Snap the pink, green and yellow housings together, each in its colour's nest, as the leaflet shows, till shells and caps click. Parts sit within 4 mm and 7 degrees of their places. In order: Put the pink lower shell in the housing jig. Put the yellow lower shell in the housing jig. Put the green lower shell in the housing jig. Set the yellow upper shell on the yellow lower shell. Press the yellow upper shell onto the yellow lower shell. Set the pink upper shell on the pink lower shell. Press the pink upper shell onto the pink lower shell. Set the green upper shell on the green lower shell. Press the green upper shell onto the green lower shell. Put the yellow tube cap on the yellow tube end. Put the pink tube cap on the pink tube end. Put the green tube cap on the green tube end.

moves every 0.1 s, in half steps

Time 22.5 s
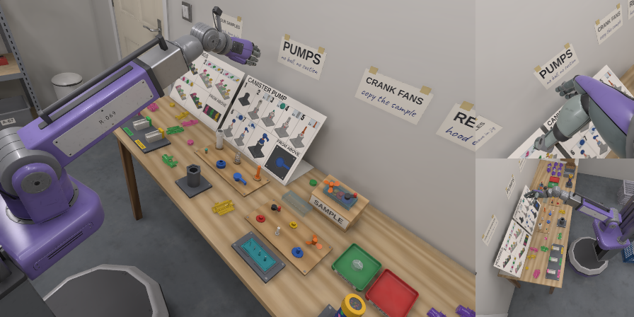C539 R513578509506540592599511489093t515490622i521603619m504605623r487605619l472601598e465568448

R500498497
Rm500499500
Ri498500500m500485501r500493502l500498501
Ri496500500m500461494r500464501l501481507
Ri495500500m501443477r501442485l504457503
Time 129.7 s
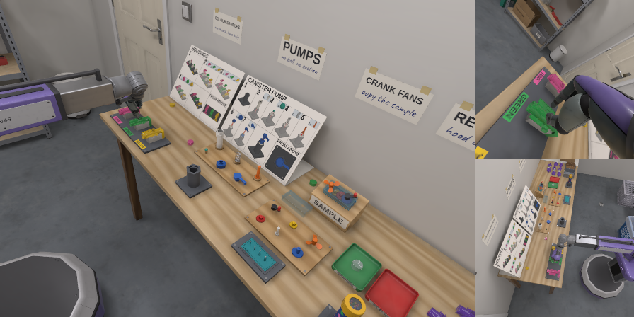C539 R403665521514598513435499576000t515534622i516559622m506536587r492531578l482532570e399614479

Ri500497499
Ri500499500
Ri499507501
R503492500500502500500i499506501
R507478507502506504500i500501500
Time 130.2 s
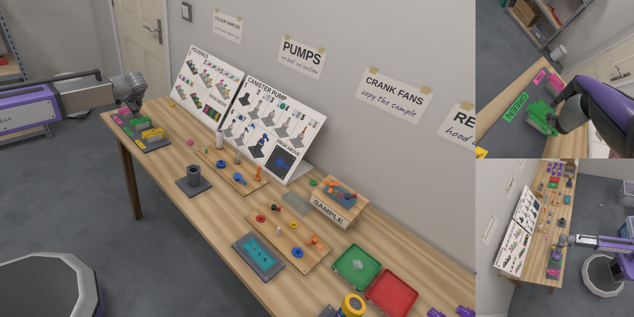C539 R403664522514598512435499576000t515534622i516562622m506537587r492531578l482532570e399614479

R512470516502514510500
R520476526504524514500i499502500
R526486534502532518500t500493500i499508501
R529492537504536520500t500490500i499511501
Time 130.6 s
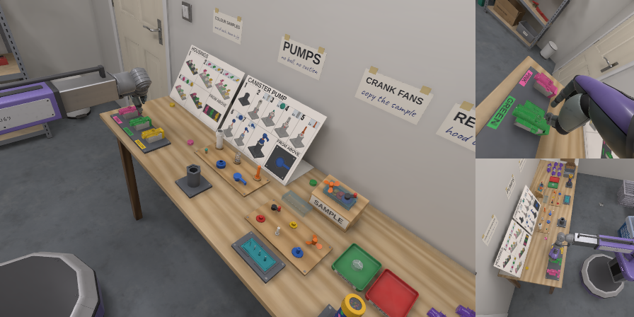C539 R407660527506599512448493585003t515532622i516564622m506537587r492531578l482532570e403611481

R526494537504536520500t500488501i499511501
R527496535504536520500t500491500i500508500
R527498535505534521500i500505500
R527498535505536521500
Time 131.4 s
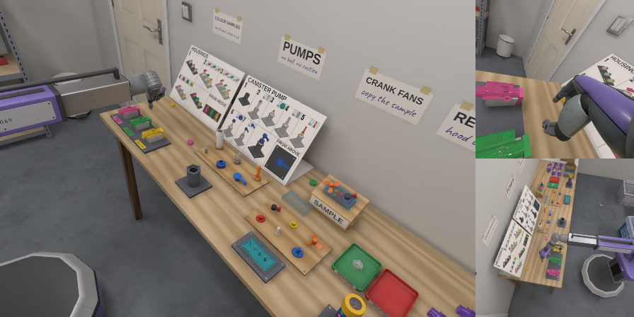C539 R417659543485597519500480598021t515520622i515576623m506537587r492531578l482532570e411616489

R526504534504536520500
R525504536504536520500
R525504536504534520500
R526506534504534520500
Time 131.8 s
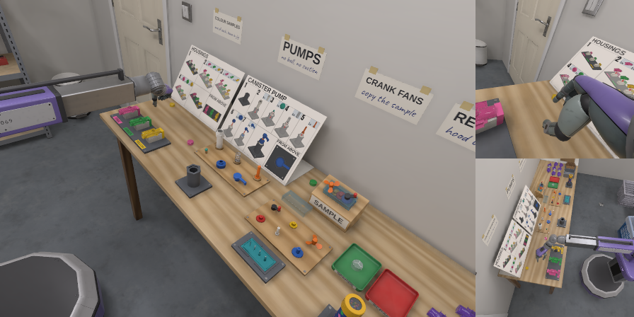C539 R422660551476594526527481594021t515520622i515576623m506537587r492531578l482532570e412619493

R526508534504536520500
R526508534505536518500
R526508534505536518500
R526510534504534520500
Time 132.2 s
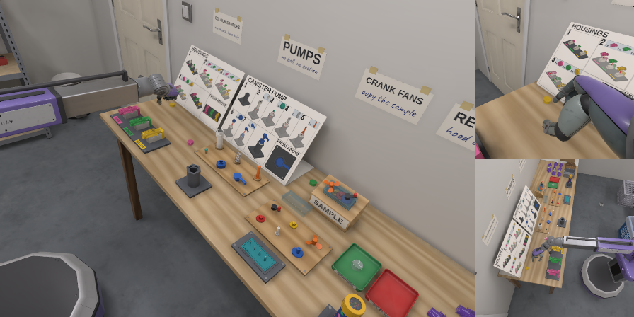C539 R428662559471589535552484584021t515520622i515576623m506537587r492531578l482532570e413622498

R525510536504534520500
R525512536504536520500
R523512534504536520500
R523514534504536520500
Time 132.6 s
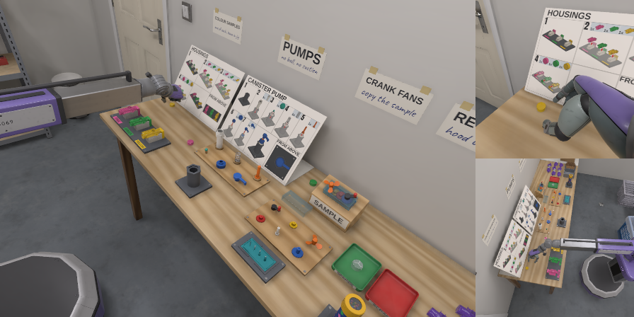C539 R433665567468583545573492568021t515520622i515576623m506537587r492531578l482532570e414625505

R523514531504532517500
R518512527504528514500
R512508516502520510500
R505502507
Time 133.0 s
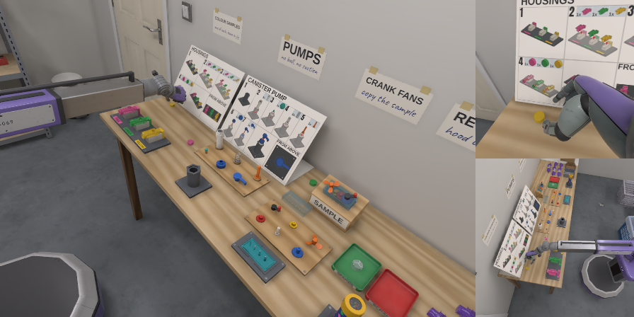C539 R437668573468579553585499552021t515520622i515576623m506537587r492531578l482532570e414628511

hold
R501498499500500500500
hold
R500500500
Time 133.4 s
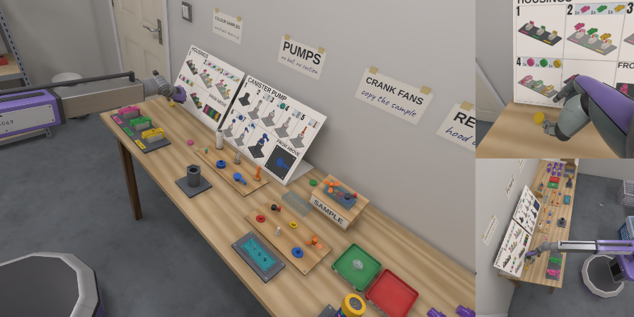C539 R437668573468579553586500552021t515520622i515576623m506537587r492531578l482532570e414628511

R492516509
R484538523500502500500
R482548529
R482542526
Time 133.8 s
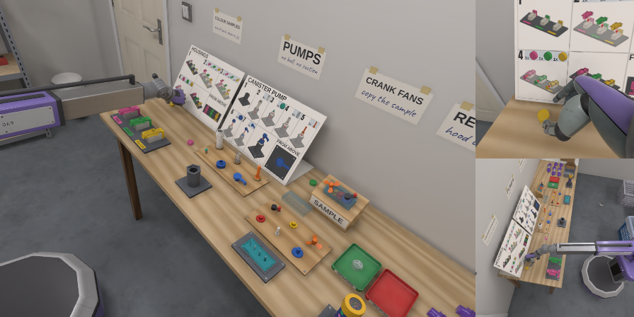C539 R435675577469579553586500551021t515520622i515576623m506537587r492531578l482532570e412634515

R487528518500500500500
R492518512
R495510506
R496506504
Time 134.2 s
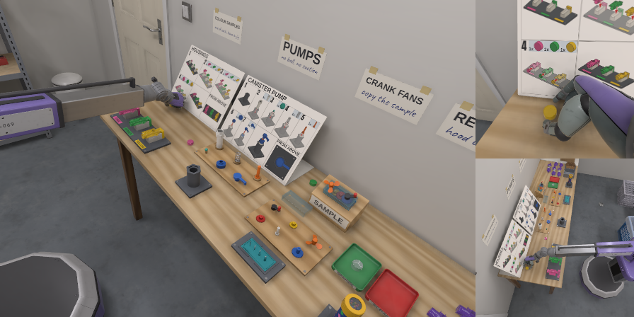C539 R433680580469579553586500551021t515520622i515576623m506537587r492531578l482532570e411638518

hold
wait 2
Rt500503500i500498500
Rt500506500i500495500
Rt500509500i500491500
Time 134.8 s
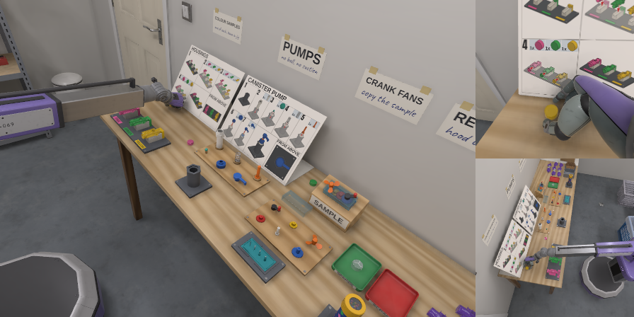C539 R433680581469579553586500551018t515522622i515574623m506536587r492531578l482532570e410639518

Rt500510500i500490499
Rt500503500i500497500m500500499
Rt501509497i502490498m500499497r500499497l501500498
Rt502517494i503481496m500498496r500499496l502499496
